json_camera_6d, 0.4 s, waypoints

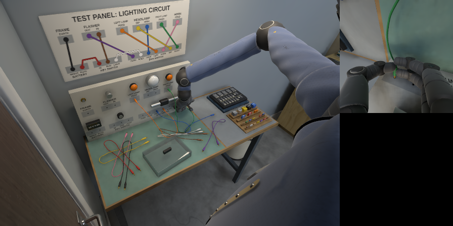R 96 -45 1323, 6 25 97, -86 50 -8, 0, tips 0 -13 159, 15 3 161, -15 10 160. Base. Camera 912, 3 -74 -68
{"arm": {"position": [0.096, -0.045, 1.323], "rotation": [0.503, 0.829, -0.246, -0.862, 0.501, -0.077], "gripper": 0.000, "thumb": [0.000, -0.013, 0.159], "index": [0.015, 0.003, 0.161], "middle": [-0.015, 0.010, 0.160]}, "base": [0.000, 0.000, 0.000]}

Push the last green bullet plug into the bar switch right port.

{"arm": {"position": [0.091, -0.056, 1.319], "rotation": [0.504, 0.847, -0.170, -0.864, 0.497, -0.084], "gripper": 0.000, "thumb": [0.000, 0.010, 0.142], "index": [0.015, -0.014, 0.148], "middle": [-0.015, -0.009, 0.149]}, "base": [0.000, 0.000, 0.000]}
